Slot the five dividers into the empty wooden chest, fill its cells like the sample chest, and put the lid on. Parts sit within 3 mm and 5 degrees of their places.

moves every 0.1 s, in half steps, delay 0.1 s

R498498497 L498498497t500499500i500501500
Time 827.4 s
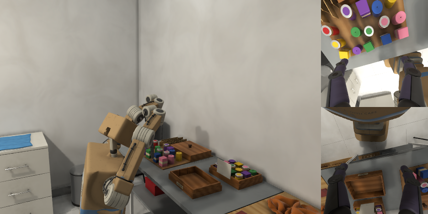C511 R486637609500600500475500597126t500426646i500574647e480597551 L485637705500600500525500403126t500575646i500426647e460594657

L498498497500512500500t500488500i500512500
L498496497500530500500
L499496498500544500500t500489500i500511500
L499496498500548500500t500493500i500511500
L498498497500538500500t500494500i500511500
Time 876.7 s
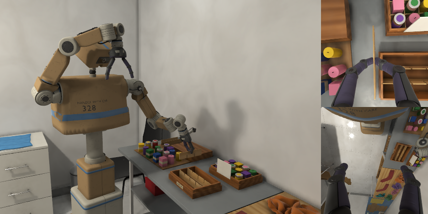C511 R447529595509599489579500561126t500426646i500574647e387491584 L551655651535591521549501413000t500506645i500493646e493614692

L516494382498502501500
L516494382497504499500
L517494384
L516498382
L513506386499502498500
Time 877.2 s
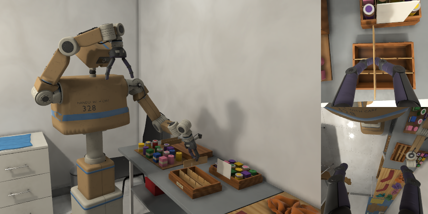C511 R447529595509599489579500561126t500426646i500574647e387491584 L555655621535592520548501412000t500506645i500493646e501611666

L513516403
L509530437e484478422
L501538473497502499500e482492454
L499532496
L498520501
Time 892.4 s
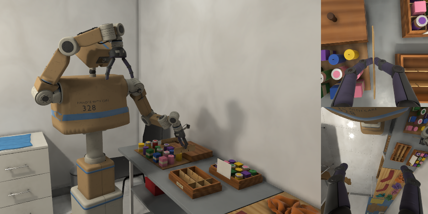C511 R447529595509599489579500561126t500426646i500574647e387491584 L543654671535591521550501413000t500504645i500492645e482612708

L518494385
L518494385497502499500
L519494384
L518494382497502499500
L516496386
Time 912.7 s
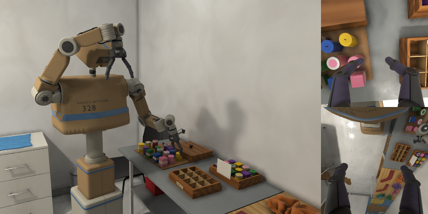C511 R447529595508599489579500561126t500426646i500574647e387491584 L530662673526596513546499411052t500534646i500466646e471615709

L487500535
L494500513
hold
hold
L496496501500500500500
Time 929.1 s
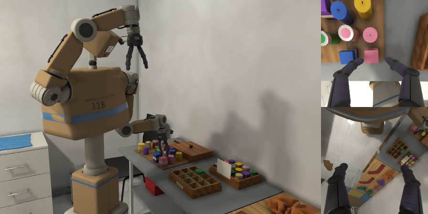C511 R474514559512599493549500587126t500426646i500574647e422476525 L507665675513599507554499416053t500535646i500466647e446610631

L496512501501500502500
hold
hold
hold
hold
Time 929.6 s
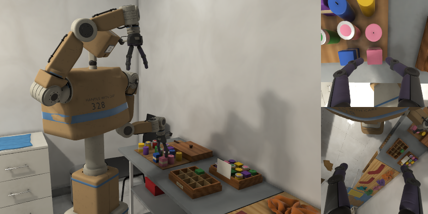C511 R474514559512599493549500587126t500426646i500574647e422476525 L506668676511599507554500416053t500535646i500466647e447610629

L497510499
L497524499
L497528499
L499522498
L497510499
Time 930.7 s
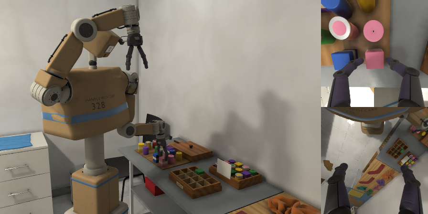C511 R474514559512599493549500587126t500426646i500574647e422476525 L506674676512599507554500416052t500534646i500466647e450610626

Lt500495500i500506500
Lt500494500i500506500
Lt500499500i500506500
Lt500491498i500512497
Lt500483494i500524491
L497494499t500475491i500532486
L497472499
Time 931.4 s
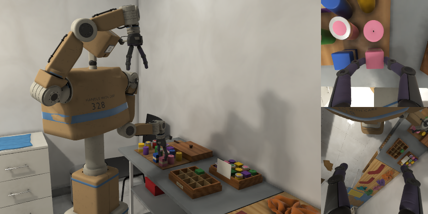C511 R474514559512599493549500587126t500426646i500574647e422476525 L506674676511599508554500416040t500529647i500473647e450610626

L497446499i500533486
L499420498e473498535
L501406494e475498543
L513418477500502500500e485498546
L531440453e495500544
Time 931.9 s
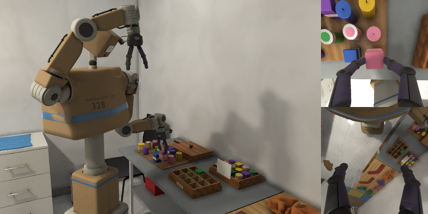C511 R474514559512599493549500587126t500426646i500574647e422476525 L506660675512599508554500416038t500528646i500473647e444610633

L547468430e508500538
L556482415497502499500e520500534
L559492408497504499500e533500528
L561494407499504498500e547502520
L559496408
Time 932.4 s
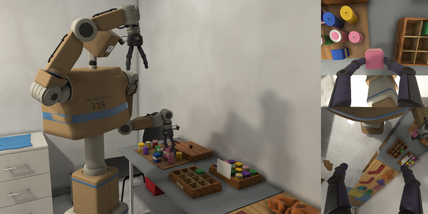C511 R474514559512599493549500587126t500426646i500574647e422476525 L518652658511599508552501415038t500528646i500473647e446610644

L561496407499502498500
L563496406497504499500
L564494408
L562494409
L560494410499502498500
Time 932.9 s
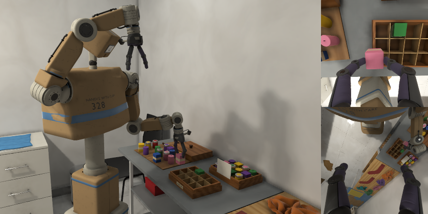C511 R474514559512599493549500587126t500426646i500574647e422476525 L534652634511599508550501414038t500528646i500473647e463609644

L561494407499504498500
L560496410
L561496407
L559496408499504498500
L559502408
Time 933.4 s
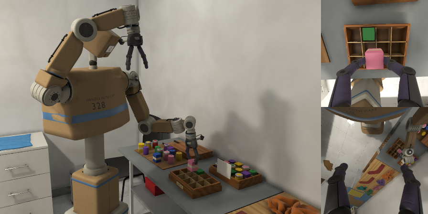C511 R474514559512599493549500587126t500426646i500574647e422476525 L550653611511599508549501413038t500528646i500473647e482605633

L553514417
L535528441496502498500
L516536473
L503530493
L496518498
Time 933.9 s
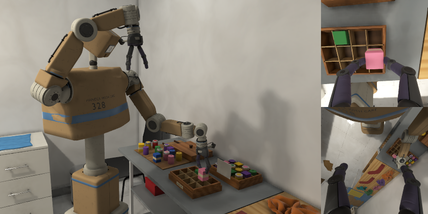C511 R474514558512599493549500587126t500426646i500574647e421476525 L562659594512599507547501412038t500528646i500473647e494597619

L494508499
L497502499
hold
hold
hold
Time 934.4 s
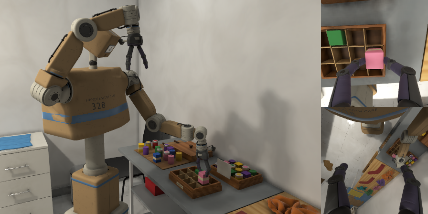C511 R474514559512599493549500587126t500426646i500574647e421476525 L562662594512599506547500412038t500528646i500473647e494597618

hold
hold
hold
L496496501
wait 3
L496506501
L496520501
L497542499
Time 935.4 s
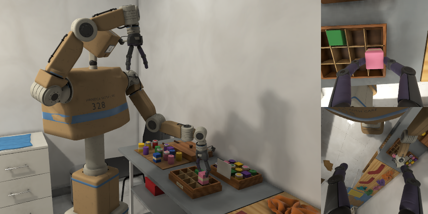C511 R474514559512599493549500587126t500426646i500574647e422476525 L562664594512599506547500412038t500528646i500473647e493597619

L497554499502500499500
L497546499
L496522498
L494504499
L496498501
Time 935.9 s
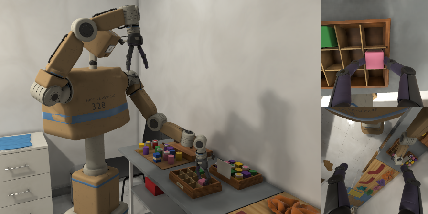C511 R474514559512599493549500587126t500426646i500574647e422476525 L562674594512599507547500412037t500527646i500473647e495595616

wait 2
Lt500482494i500525491
Lt500494499i500509498
Lt500501500i500499500
Lt500503500i500497500
Lt500505500i500495500
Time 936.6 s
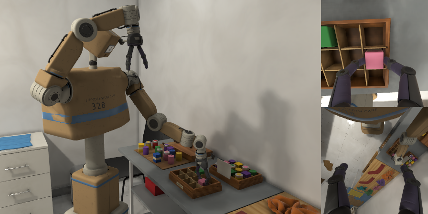C511 R474514559512599493549500587126t500426646i500574647e422476525 L562674594512599507547500412040t500529646i500472647e495595616

Lt500506500i500493500
Lt500506500i500492500
Lt500503500i500491500
Lt500503500i500493500
Li500499500
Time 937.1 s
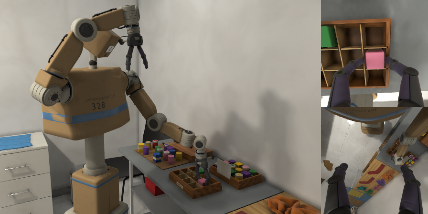C511 R474514559512599493549500587126t500426646i500574647e422476525 L562674594512599507547500412051t500533646i500466646e495595616

L496492498t500503500i500502500
L497472499
L495452503500502500500t500501500
L489442524498510501500t500499500
L481444548498520501500
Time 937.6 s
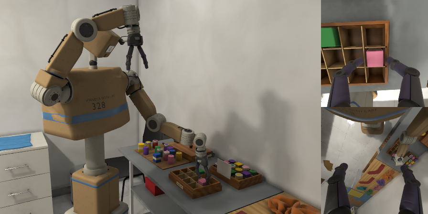C511 R474514559512599493549500587126t500426646i500574647e422476525 L562670594513599507546500411054t500536646i500465646e494596617

L472458578499528503500
L466476597501534504500
L465490607501534504500
L463496608499534503500
L463496608499534503500
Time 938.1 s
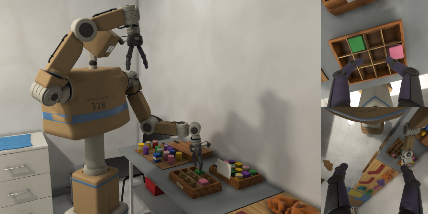C511 R474514559512599493549500587126t500426646i500574647e422476525 L556661614511599502524500403053t500535646i500465646e483605630

L464496605502534503500
L466498604502534503500
L464498605502534503500
L463496604502532503500
L463496608502534503500
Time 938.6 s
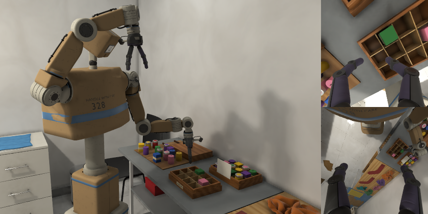C511 R474514559512599493549500587126t500426646i500574647e422476525 L547661641509600499493499400053t500535646i500465646e474608634

L466498604502534503500
L464496605502534503500
L465496602502532503500
L465496602502532503500e525488541
L466496604502534503500
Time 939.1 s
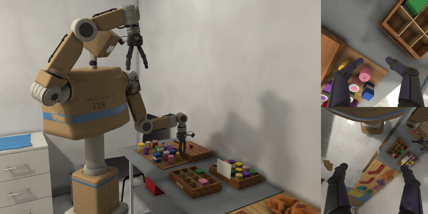C511 R474514559512599493549500587126t500426646i500574647e422476525 L538661669506600497464499407053t500535646i500465646e475607639

L464496605502534503500
L464496605504534502500
L462494606504534502500
L463496604504532502500
L465496602504532502500
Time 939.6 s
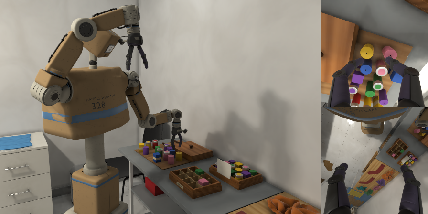C511 R474514559512599493549500587126t500426646i500574647e422476525 L529661697503600497437500422053t500535646i500465646e479603654

L464502605504534502500
L465508600504532502500
L473518575504526502500
L483526543503518501500
L489524517
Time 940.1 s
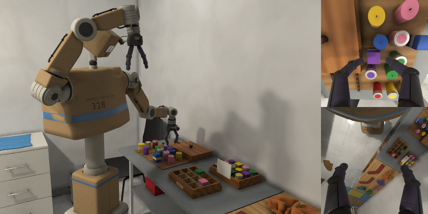C511 R474514559512599493549500587126t500426646i500574647e422476525 L521664722500600499418499443053t500535646i500465646e478593675

L493514504
L496504498
hold
hold
hold
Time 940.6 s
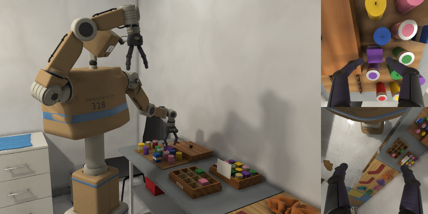C511 R474514559512599493549500587126t500426646i500574647e422476525 L520668725500600500416500446053t500535646i500465646e477591679

hold
hold
L498496497
L498496494
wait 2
L497494499
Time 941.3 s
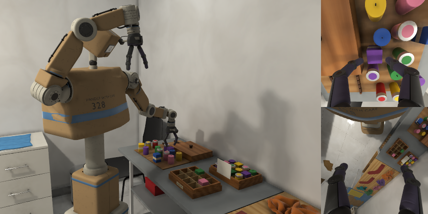C511 R474514559512599493549500587126t500426646i500574647e422476525 L520668724500600500416500446053t500535646i500465646e477591678

hold
L496502498
L496516498
L494526499
L496526498
L496516498
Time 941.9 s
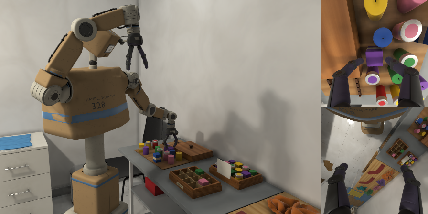C511 R474514559512599493549500587126t500426646i500574647e422476525 L520673724500600499416500446053t500535646i500465646e478590679

hold
hold
L496496498
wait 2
Lt500495500i500505500
hold
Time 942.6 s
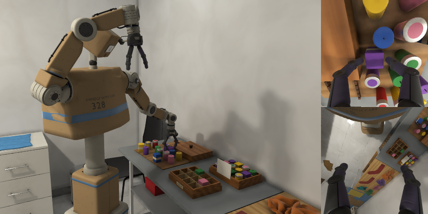C511 R474514559512599493549500587126t500426646i500574647e422476525 L520675724500600500416500446053t500535646i500465646e479589680

Lt500495500
Lt500495500i500505500
Lt500495500i500505500
Lt500501500
Lt500496499i500507499
Lt500487496i500519494
Lt500478493i500529489
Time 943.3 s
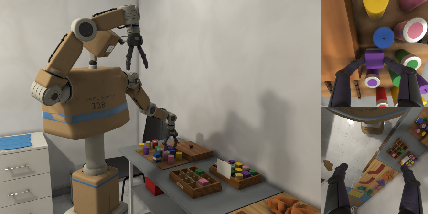C511 R474514559512599493549500587126t500426646i500574647e422476525 L520675724500600500416500446041t500529646i500472647e479589680

Lt500477492i500530488
L498482497t500477492i500531488
L498458497
L498430497
L496406498
L499408484
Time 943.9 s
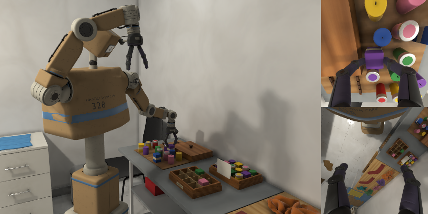C511 R474514559512599493549500587126t500426646i500574647e422475525 L520667724500600500416500446038t500527646i500473646e477592678

L506424458
L515450428498502501500
L520472407498504501500
L522486392
L524494388500504500500
